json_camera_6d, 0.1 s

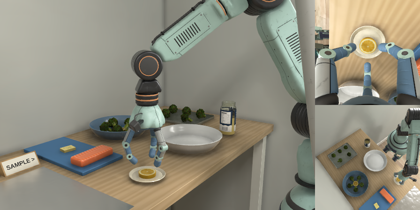R -26 143 860, 1 98 22, -68 -15 72, 56, tips 0 -36 147, 31 18 147, -31 18 146. Base. Camera 1238, -1 -97 -23
{"arm": {"position": [-0.026, 0.143, 0.860], "rotation": [-0.733, 0.153, -0.663, -0.680, -0.155, 0.717], "gripper": 0.056, "thumb": [0.000, -0.036, 0.147], "index": [0.031, 0.018, 0.147], "middle": [-0.031, 0.018, 0.146]}, "base": [0.000, 0.000, 0.000]}

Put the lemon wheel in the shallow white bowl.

{"arm": {"position": [-0.027, 0.163, 0.862], "rotation": [-0.733, 0.150, -0.664, -0.680, -0.155, 0.716], "gripper": 0.056, "thumb": [0.000, -0.037, 0.147], "index": [0.031, 0.018, 0.147], "middle": [-0.031, 0.018, 0.146]}, "base": [0.000, 0.000, 0.000]}
